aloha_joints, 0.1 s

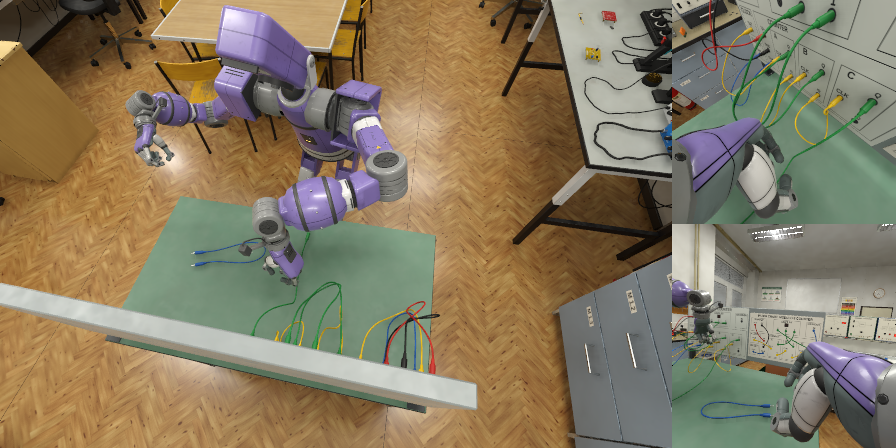R joints 15 45 52 118 105 -81 -2, 377 -345 232, 22 63 -75, 88 20 42, 9, tips 18 30 106, 18 65 108, 6 43 74, -10 40 66. L joints 138 39 -107 95 90 -87 146, 570 167 203, 22 -44 -87, -7 -90 43, 10, tips 18 -29 107, 18 -64 108, 6 -43 74, -10 -40 66. Torso joints 433. Base. Camera 765 467 1018, -43 -23 -87, -40 91 -4
[2.408, 0.685, -1.874, 1.654, 1.568, -1.520, 2.554, 0.10, 0.018, -0.029, 0.107, 0.018, -0.064, 0.108, 0.006, -0.043, 0.074, -0.010, -0.040, 0.066, 0.258, 0.792, 0.901, 2.065, 1.833, -1.417, -0.040, 0.10, 0.018, 0.030, 0.106, 0.018, 0.065, 0.108, 0.006, 0.043, 0.074, -0.010, 0.040, 0.066, 0.433, 0.000, 0.000, 0.000]

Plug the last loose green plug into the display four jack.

[2.371, 0.756, -1.833, 1.713, 1.646, -1.513, 2.266, 0.10, 0.018, -0.029, 0.107, 0.018, -0.065, 0.107, 0.006, -0.044, 0.074, -0.010, -0.040, 0.066, 0.258, 0.793, 0.901, 2.065, 1.833, -1.417, -0.040, 0.09, 0.018, 0.030, 0.106, 0.018, 0.065, 0.108, 0.006, 0.043, 0.074, -0.010, 0.040, 0.066, 0.433, 0.000, 0.000, 0.000]
